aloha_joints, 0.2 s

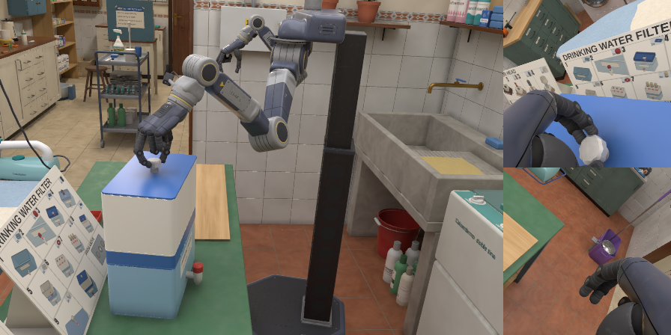R joints 82 59 -48 118 76 -101 -3, 387 -334 400, 0 0 -100, 94 34 0, 53, tips 15 13 124, 24 81 126, 7 81 125, -10 40 66, -21 39 59. L joints 83 57 -26 76 28 -89 -1, 343 700 352, 1 0 -100, -65 -76 0, 26, tips 15 -29 124, 24 -69 126, 6 -69 125, -10 -43 56, -22 -42 51. Torso joints 745. Base. Camera -23 1652 740, 13 -92 -37, -98 -16 6
[1.448, 0.989, -0.455, 1.333, 0.495, -1.561, -0.011, 0.27, 0.015, -0.029, 0.124, 0.024, -0.069, 0.126, 0.006, -0.069, 0.125, -0.010, -0.043, 0.056, -0.022, -0.042, 0.051, 1.438, 1.029, -0.841, 2.057, 1.320, -1.763, -0.046, 0.55, 0.015, 0.013, 0.124, 0.024, 0.081, 0.126, 0.007, 0.081, 0.125, -0.010, 0.040, 0.066, -0.021, 0.039, 0.059, 0.745, 0.000, 0.000, 0.000]

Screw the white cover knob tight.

[1.458, 0.976, -0.454, 1.357, 0.495, -1.574, -0.013, 0.11, 0.008, -0.052, 0.115, 0.022, -0.053, 0.121, 0.006, -0.055, 0.120, -0.011, -0.043, 0.056, -0.021, -0.041, 0.051, 1.441, 1.028, -0.840, 2.057, 1.321, -1.764, -0.047, 0.55, 0.015, 0.013, 0.124, 0.025, 0.081, 0.126, 0.007, 0.081, 0.125, -0.010, 0.040, 0.066, -0.021, 0.040, 0.059, 0.745, 0.000, 0.000, 0.000]
